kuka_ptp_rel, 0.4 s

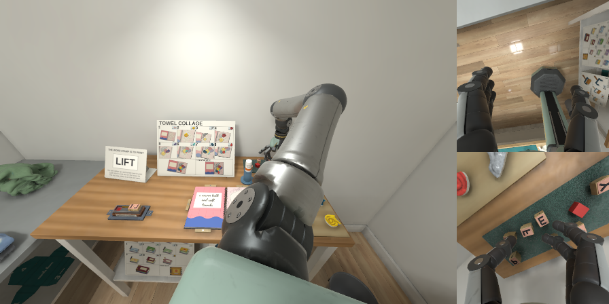R joints 40 121 -85 68 -60 35 58, 54 -829 61, -1 -1 -100, 99 -17 -1, 43, tips 0 -38 145, 23 41 147, 0 23 146, -23 100 131. L joints 144 30 -137 90 -78 44 -135, 552 277 264, 0 0 -100, 0 -100 0, 126, tips 0 76 145, 23 -74 147, 0 -74 147, -23 -74 147. Torso joints 670. Base. Head -71 33. Camera 82 -87 567, 27 -79 -55, -95 -32 0

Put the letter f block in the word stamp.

R: PTP_REL {A1 0.35, A2 -0.03, A3 -0.41, A4 0.17, A5 0.22, A6 -0.20, A7 0.10}
R: SET_ring({ring_x 0.0, ring_y 1.3, ring_z -1.0})
